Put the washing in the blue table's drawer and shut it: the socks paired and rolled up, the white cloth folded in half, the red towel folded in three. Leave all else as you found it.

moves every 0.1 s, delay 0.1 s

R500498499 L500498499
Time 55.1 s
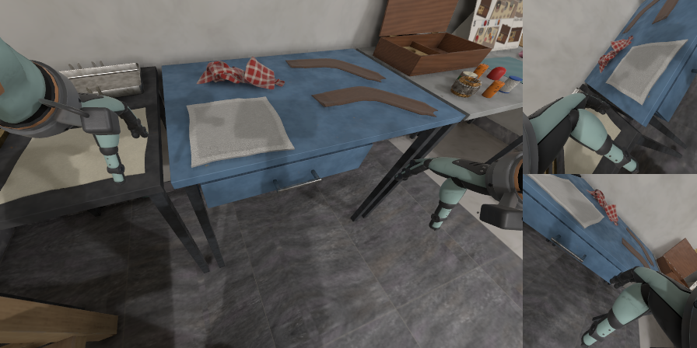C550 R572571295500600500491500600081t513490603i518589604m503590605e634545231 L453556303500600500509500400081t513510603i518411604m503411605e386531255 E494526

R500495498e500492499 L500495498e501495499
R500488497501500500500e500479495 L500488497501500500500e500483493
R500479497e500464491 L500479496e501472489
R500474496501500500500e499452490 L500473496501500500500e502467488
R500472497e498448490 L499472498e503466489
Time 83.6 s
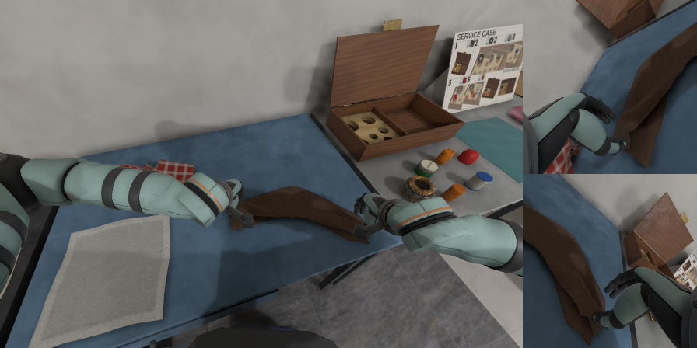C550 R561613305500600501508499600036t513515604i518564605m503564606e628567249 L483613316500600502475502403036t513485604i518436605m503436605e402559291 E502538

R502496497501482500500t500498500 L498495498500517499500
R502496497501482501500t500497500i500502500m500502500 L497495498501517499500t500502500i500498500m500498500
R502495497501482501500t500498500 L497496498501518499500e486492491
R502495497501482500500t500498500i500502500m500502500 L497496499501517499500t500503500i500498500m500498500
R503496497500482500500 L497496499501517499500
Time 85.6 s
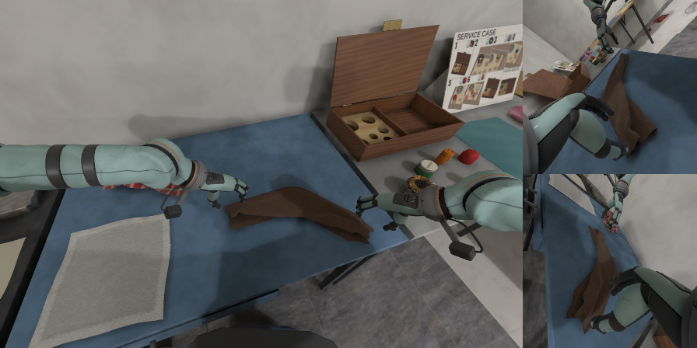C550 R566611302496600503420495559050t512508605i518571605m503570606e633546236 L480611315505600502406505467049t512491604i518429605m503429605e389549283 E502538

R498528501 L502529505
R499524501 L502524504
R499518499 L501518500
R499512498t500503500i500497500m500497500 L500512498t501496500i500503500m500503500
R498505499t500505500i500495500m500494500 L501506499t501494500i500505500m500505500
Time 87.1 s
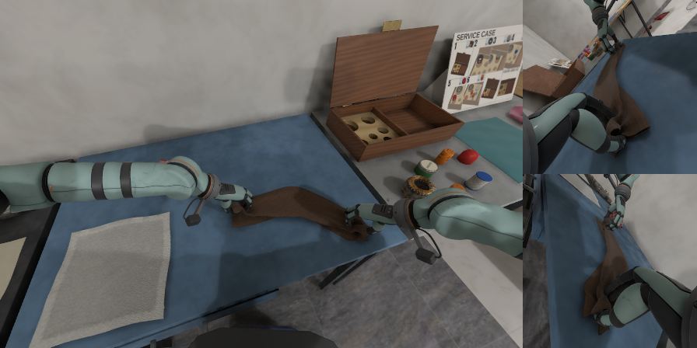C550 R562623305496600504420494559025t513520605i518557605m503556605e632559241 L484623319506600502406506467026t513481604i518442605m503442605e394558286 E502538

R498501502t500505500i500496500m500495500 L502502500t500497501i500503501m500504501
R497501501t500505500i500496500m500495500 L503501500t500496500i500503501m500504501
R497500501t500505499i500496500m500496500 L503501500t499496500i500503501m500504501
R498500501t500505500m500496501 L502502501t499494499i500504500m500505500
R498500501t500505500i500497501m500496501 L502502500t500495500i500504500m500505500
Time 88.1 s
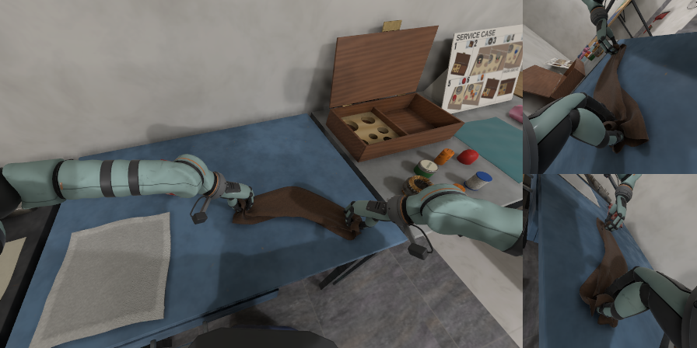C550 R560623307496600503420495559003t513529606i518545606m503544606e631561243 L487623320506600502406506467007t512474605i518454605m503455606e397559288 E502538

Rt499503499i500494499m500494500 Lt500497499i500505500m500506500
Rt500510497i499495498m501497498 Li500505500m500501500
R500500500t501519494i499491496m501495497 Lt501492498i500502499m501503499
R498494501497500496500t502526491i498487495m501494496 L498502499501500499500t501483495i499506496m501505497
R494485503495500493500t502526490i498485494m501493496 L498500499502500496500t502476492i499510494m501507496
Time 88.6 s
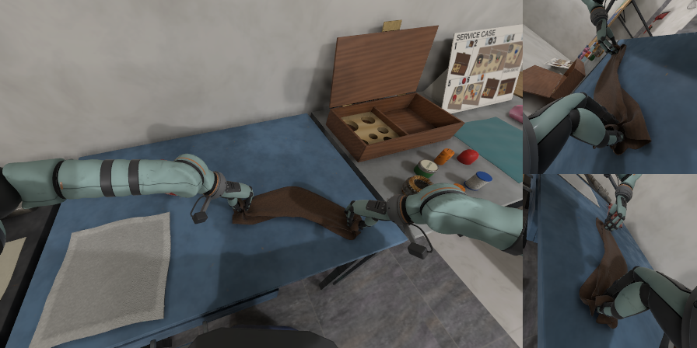C550 R559622307498600502420498559000t513530605i517544606m503542606e630560244 L487623320507600503406507467004t513473605i518456606m503456606e396559288 E502538

R488477507493500490500 L497499498503500492500t502475491i499512494m500508496
R483476510491500487500 L496497498503500490500
R477482513490498487500t502525490m500492496 L497496498504500488500
R474491515492496488500 L498496498505500487500
R476501514495497492500 L499497498503500491500i497512495m502508496
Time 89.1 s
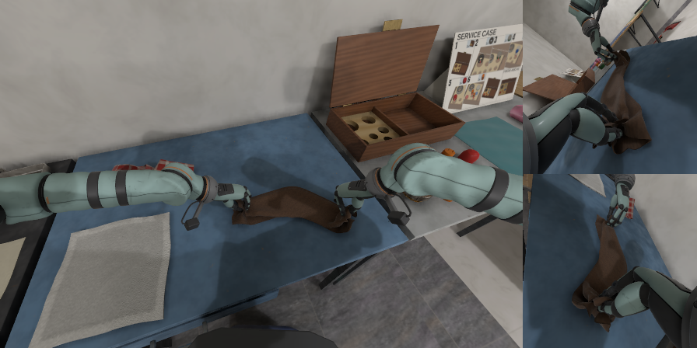C550 R550613312520597486420524555000t513531606i521541605m505541606e621560264 L487621319526596509409527468001t513470605i520455605m502456606e390563281 E502538

R481509512498499497500 L500498498501500496500
R487511508
R491510505 L501499499i498513494
R494505503t501516494i496493497m499498498
R497500501t500500498i498506500m499510500
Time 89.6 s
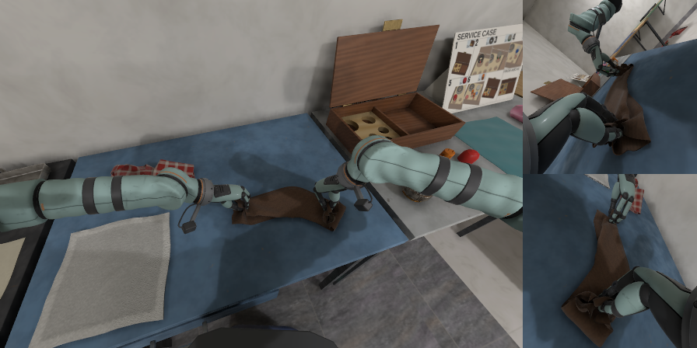C550 R544618317523596484421528554000t513531606i521541605m504541606e614564272 L486621319529595510410531469001t513469605i518455605m503456606e389563280 E502538

R498499501t500489499i498516500m499515500
R497498501t501487499i499516500m500513499
R497498501t501486500i498517499m500513500
R497498501t500494500i499508500m500507500
R497498501i500502500
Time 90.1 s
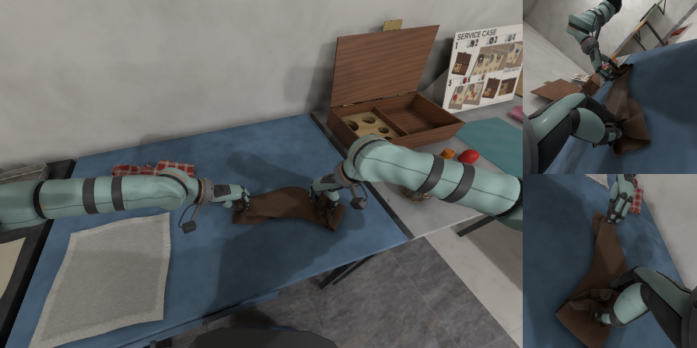C550 R542618318523596484421528554027t513519604i518559605m503558605e613565273 L487621319529595510410531469001t513469605i518455605m503456606e389563280 E502538

R498498501t500501500
hold
R499499499
hold
hold
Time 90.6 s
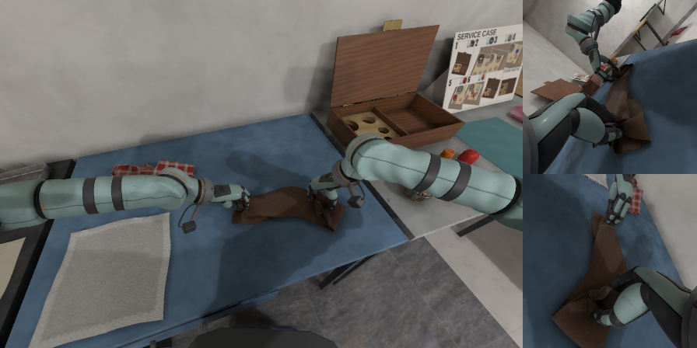C550 R541618319523596485420527554029t513519604i518560606m503560605e612565274 L487621319529595510410531469001t513469605i518455605m503456606e389563280 E502538

hold
hold
hold
L501499498
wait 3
R500497499i500501500
R500493499t500498500i500502500m500501500
R499487500t500497500i500503500m500502500
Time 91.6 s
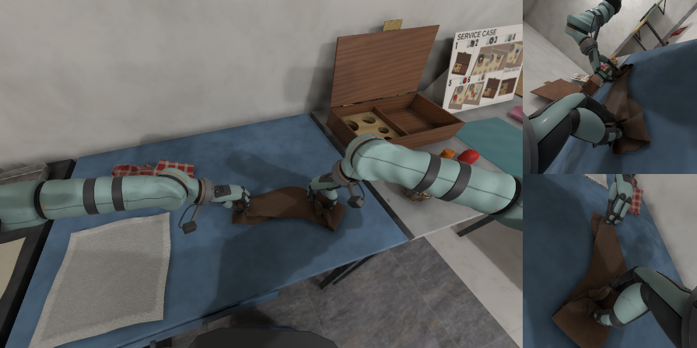C550 R541617319523596485420527554029t513519604i518560606m503560605e612565274 L487621319529595510410531469001t513469605i518455605m503456606e389564280 E502538

R498482500t500496500i500504500m500504500
R498480500t500498500i500502500m500502500
R501483499502500503500t500496500i500503500m500504500
R504487497505500507500t500498500m500502500
R507491494507500511500t500497500i500503500m500503500
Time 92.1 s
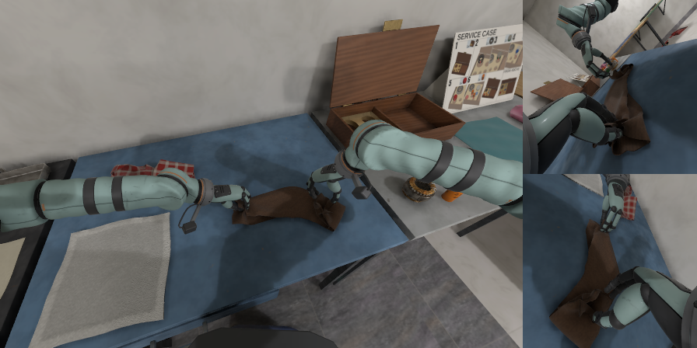C550 R541609319520597487420523555037t512515604i518564606m503564605e615561272 L487621319529595510410531469001t513469605i518455605m503456606e390564280 E502538

R509494493508500513500
R510496493509500514500t500497500i500502500m500502500
R509496493509500514500
R509497493509500514500t500498500i500502500m500502500
R509497493509500514500t500498500m500502500
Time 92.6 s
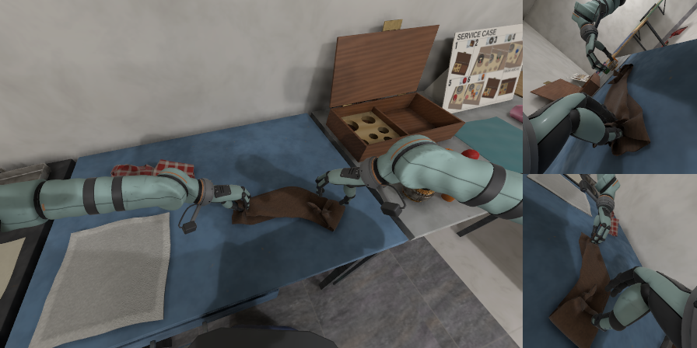C550 R544607316497600502417497556043t512512604i518567606m503567605e623563259 L487621319529595510410531469001t513469605i518455605m503456606e389564280 E502538

R509497492509500513500i500502500
R509497492509500513500t500498500i500502500m500502500
R508497494508500511500
R506498496506500509500
R503499497503500505500
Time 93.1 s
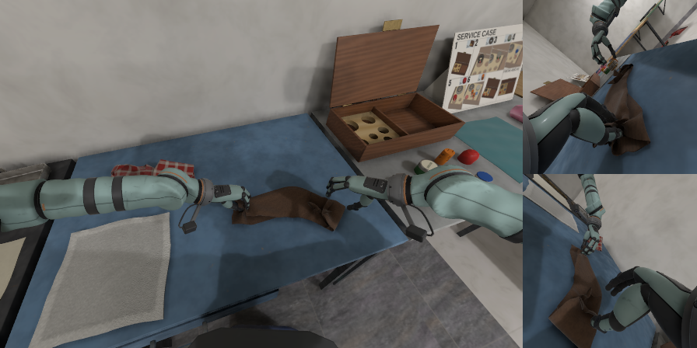C550 R549605313472594519422466552048t512509604i518569606m503570605e631564241 L487621319529595510410531469001t513469605i518455605m503456606e389564280 E502538

hold
hold
hold
R499498499
R500500499
R502512497
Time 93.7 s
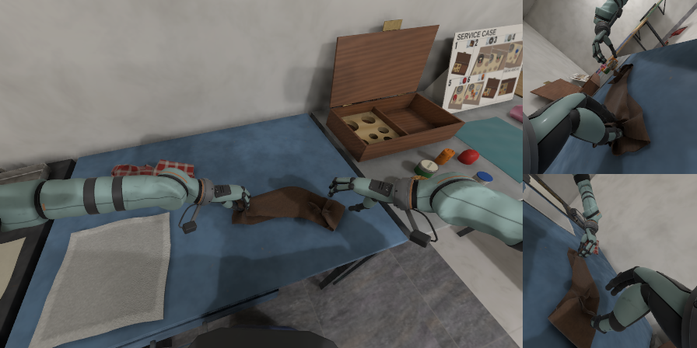C550 R549605313469593521423463552048t512509604i518570606m503570605e631564240 L487621319529595510410531469001t513469605i518455605m503456606e389564280 E502538

R504525496500501500500
R504529495
R504526496500501500500
R502520498
R499513499
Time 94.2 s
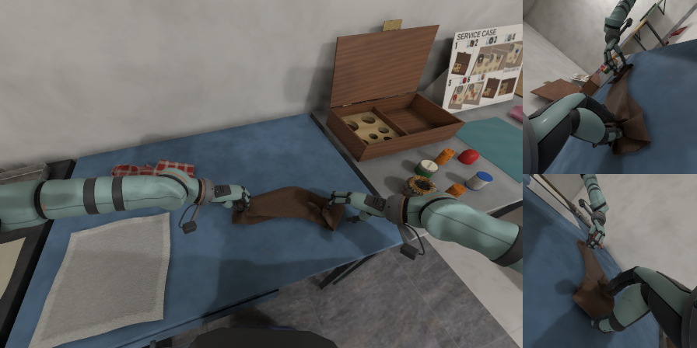C550 R551619312469593521424463553048t512509604i518570606m503570605e630571238 L487621319529595510410531469001t513469605i518455605m503456606e389564280 E502538

R498506499
hold
Rt501505500i500495500m500495500
Rt501505500
Rm500495500
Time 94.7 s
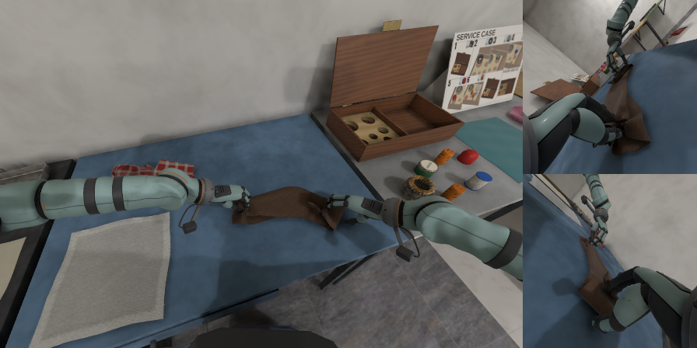C550 R551621312470593521424463553042t512513604i518566606m503567605e630573238 L487621319529595510410531469001t513469605i518455605m503456606e389564281 E502538

Rt501504500i500495500m500495500
Rt500504500i500494500m500495500
Ri500494500m500495500
Rt500503501i500494500m500495500
Rt500503501i500494500m500495500
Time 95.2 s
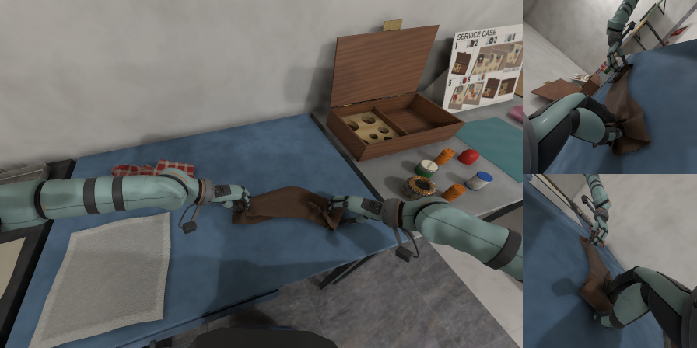C550 R551622312469593521424463553030t512517604i518560606m503561605e630574238 L487621319529595510410531469001t513469605i518455605m503456606e389564280 E502538

Rt500504500i500494500m500495500
Rt500506500i500494500m500494500
Rt500506500i500494500m500494500
Rt500505500i500494500m500494500
Rt500506500i500493500m500494500
